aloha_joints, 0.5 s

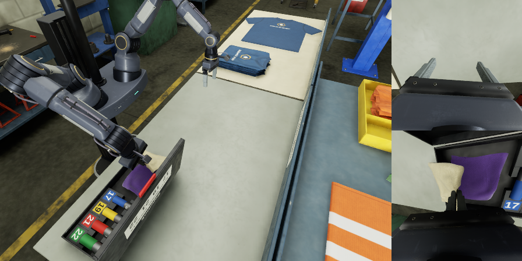R joints 36 42 23 90 -23 52 -4, 488 -304 116, -1 30 -95, 0 -95 -30, 3. L joints 7 37 -6 88 -11 51 -8, 521 291 163, 4 -12 -99, -4 -99 12, 101. Torso joints 577. Base. Camera 926 -667 855, -32 61 -73, 89 45 -1
[0.120, 0.642, -0.113, 1.536, -0.191, 0.888, -0.140, 0.92, 0.631, 0.732, 0.407, 1.571, -0.394, 0.911, -0.078, 0.03, 0.577, 0.000, 0.000, 0.000]

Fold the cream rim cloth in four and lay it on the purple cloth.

[0.119, 0.642, -0.114, 1.536, -0.191, 0.888, -0.139, 0.92, 0.818, 0.890, 0.454, 1.384, -0.314, 0.998, -0.336, 0.00, 0.577, 0.000, 0.000, 0.000]
